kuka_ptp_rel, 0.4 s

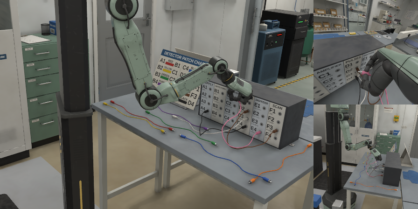R joints 3 12 107 1 -76 35, 677 8 199, 20 35 -92, 86 -50 -1, 1, tips 22 40 129, 25 66 131, 8 54 76, -13 51 67. Torso joints 808. Base. Camera -266 -1411 831, 32 87 -37, 95 -32 4

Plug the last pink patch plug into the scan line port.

PTP_REL {A1 3.10, A2 7.73, A3 -10.76, A4 -11.37, A5 1.17, A6 14.33}
GRIP(0.0)
